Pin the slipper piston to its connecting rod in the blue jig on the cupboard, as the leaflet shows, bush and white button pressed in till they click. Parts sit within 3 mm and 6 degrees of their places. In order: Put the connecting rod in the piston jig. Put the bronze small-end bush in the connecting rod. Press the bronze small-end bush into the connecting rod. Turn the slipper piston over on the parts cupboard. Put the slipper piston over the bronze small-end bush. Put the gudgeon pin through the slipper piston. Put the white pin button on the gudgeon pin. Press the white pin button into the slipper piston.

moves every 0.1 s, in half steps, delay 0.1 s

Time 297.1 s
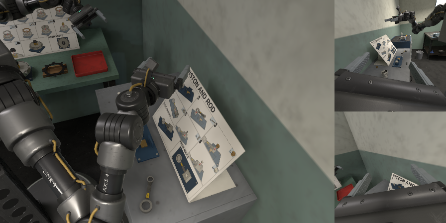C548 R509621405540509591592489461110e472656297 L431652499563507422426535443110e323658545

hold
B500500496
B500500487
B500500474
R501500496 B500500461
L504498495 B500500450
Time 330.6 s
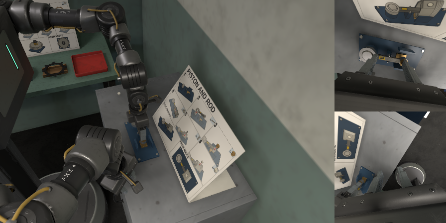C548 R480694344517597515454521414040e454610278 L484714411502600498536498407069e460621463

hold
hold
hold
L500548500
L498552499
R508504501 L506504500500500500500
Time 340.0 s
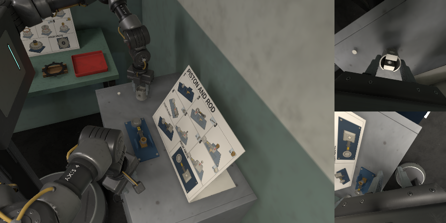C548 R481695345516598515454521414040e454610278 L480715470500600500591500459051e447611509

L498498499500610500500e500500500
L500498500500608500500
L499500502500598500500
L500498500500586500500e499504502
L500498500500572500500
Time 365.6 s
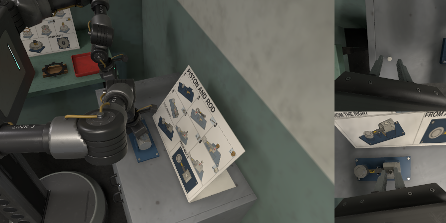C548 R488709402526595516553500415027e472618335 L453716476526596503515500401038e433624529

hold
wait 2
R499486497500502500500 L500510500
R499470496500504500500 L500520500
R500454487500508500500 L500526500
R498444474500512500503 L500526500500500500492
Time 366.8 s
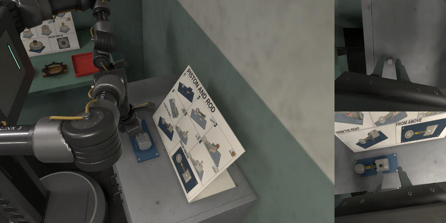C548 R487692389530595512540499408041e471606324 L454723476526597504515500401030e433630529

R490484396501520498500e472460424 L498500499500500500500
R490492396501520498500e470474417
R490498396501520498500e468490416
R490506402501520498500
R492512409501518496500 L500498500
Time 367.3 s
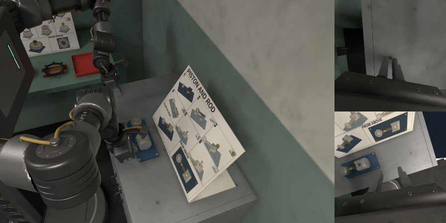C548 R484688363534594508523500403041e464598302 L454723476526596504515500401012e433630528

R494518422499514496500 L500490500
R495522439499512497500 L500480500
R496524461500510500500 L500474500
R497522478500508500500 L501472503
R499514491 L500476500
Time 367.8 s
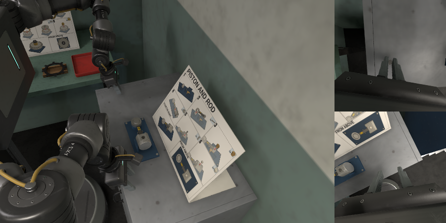C548 R483693345537593504511500401041e458603287 L454720476526596504515500401012e433628529

L500480500e505476497
L500488500
R500498500
hold
hold
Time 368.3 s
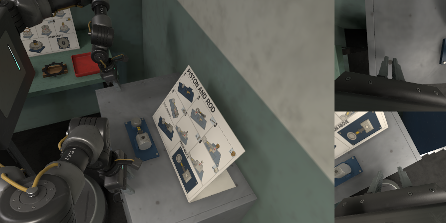C548 R483695344537593503509500400041e458605287 L454716476526596504515500401012e434623528

hold
L507484498500506500500
L515468494501512503500
L527452481501516503500
L536444466501522503500
L533440437499530502500e532434454
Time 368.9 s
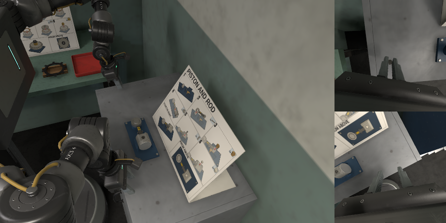C548 R483695344537593503509500400041e458605287 L457709473525597502506500400011e435617526

L524444413499536504500e543430434
L525452399499538504500
L531464392499538504500
L540476391499538502500
L545484393500538500500
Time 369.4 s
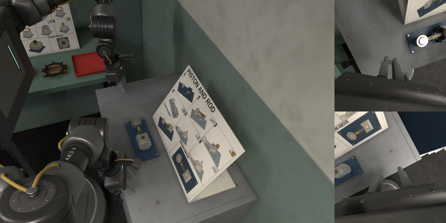C548 R483695343537593503509500400041e458605287 L464698453522597495478500402012e444606512

L549492390498540499500e538496416
L549496390496538499500e533504418
L548502392496538499500e530520419
L547508393497538497500
L546516397497538497500
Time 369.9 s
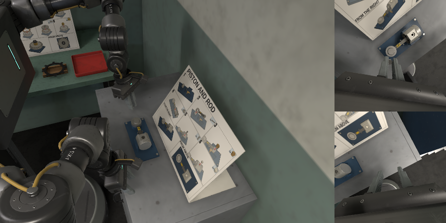C548 R483695343537593503509500400041e458604287 L477696425519597487447499415012e454607491

L544524403497534497500
L536532417497530497500
L529536436497526495500
L516536463499518497500
L507532485499510497500
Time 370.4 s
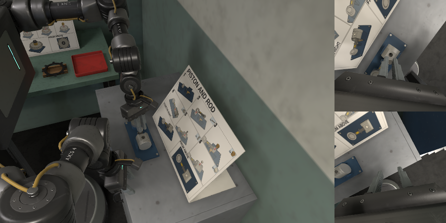C548 R483695343537593503509500400041e458604287 L487702403516597480425498434012e459614472

L501524498
L501512503
L501506503
L499504502
hold
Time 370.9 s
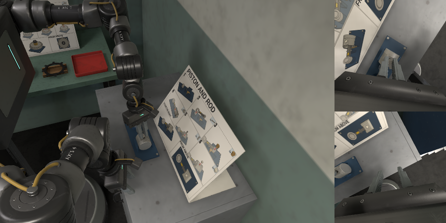C548 R483695344537593503509500400041e458604287 L488707401516596479422499438012e459618470

L499502502
hold
hold
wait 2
L501500503
L501502503501500498500
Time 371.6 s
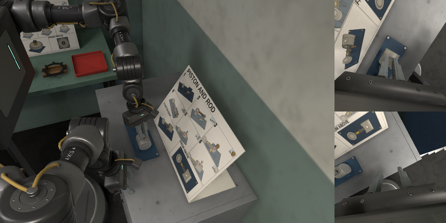C548 R483695343537593503509500400041e458604287 L488708401516596479422499438012e459618470

L501504503
L500506500
L500506500
L498506499
L498506499
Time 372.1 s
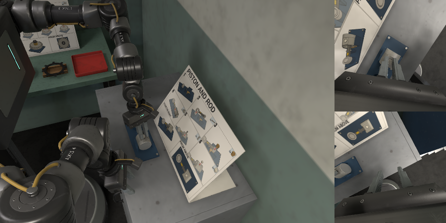C548 R483695344537593503509500400041e458604287 L488709401517596479422500438012e459619470

L500506500
hold
L500502500
hold
hold
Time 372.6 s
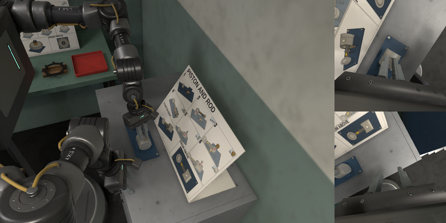C548 R483695343537593503509500400041e458604287 L488710401517596479422500438012e459620470

L500500500500500500510
hold
hold
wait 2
L499496502503500503500
L499492502506500506500
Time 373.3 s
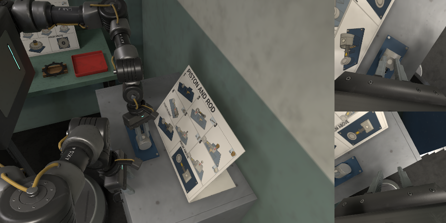C548 R483695344537593503509500400041e458604287 L488710401517596479422500438022e459620470

L497492501513500511500
L497496503518500514500
L497498503520500515500
L496498505520500515500
L496496505519500513500
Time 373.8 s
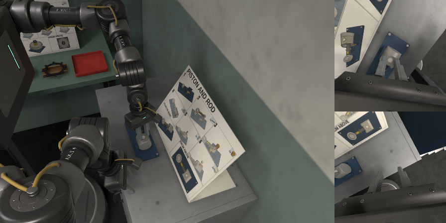C548 R483695343537593503509500400041e458604287 L488709402507599490422499438022e459617460

L499498504514500509500
L499500502507500504500
L500502500
hold
hold
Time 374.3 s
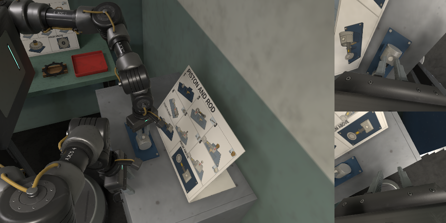C548 R483695343537593503509500400041e458604287 L487708402500600500422500438022e459616451

hold
L498500499500500500478
hold
hold
hold
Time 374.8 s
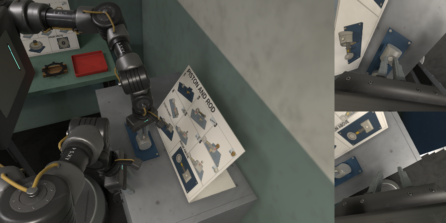C548 R483695343537593503509500400041e458604287 L487709402500600500422500438007e459616451

hold
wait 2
L500504500
L499508502
L499510502
L500508500
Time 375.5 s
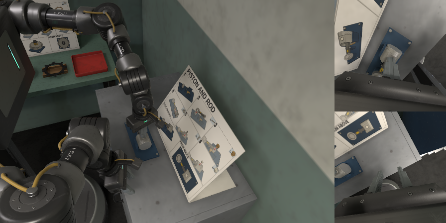C548 R483695343537593503509500400041e458604287 L487709402500600500422500438000e459616451

L500508500
L500508500
L500514500
L500518500
L500522500
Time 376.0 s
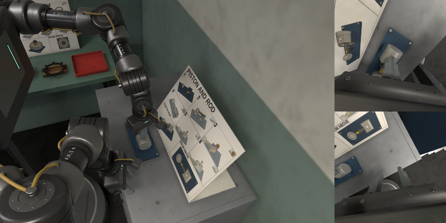C548 R483695344537593503509500400041e458604287 L487711402500600500422500438000e459617451

L500526500
hold
hold
hold
L500510500
L500490500500500500540
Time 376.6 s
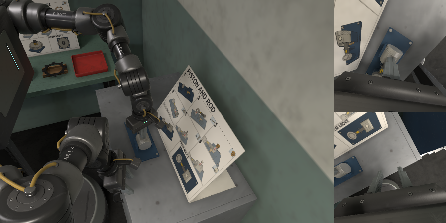C548 R482694344537593503509500400041e458605287 L487711402501600500422500438000e459618451

L499460497501500496540
L497430497501500490540
L481410494501500484540e493426516
L465410491502500480540e486410510
L454430485502500480540e484422499
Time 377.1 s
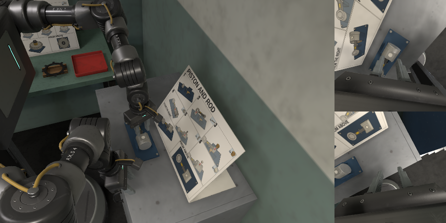C548 R483695343537593503509500400041e458604287 L486699402507600501422506438039e458608453

L451458482501500484530e487450489
L459484484501500490500
L470498490500500494500
L483504494
L494504498501500498500
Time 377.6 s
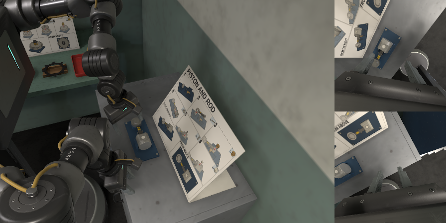C548 R483695343537593503509500400041e458604287 L476689398520598502424517438084e455597452

hold
hold
hold
hold
L497500501
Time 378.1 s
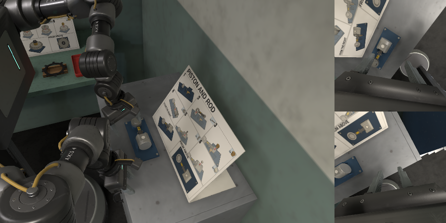C548 R483695343537593503509500400041e458604287 L475689398521598502424517438084e455597451

hold
hold
hold
hold
hold
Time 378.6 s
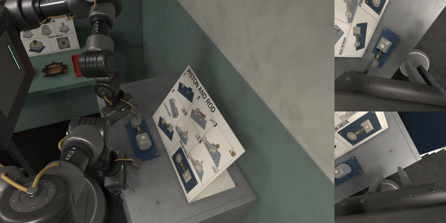C548 R483695343537593503509500400041e458604287 L475689398521598502424517438084e455597451

hold
hold
hold
hold
hold
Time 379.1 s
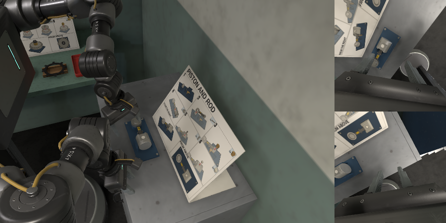C548 R483695344537593503509500400041e458604287 L475689398521598502424517438084e455597451

done
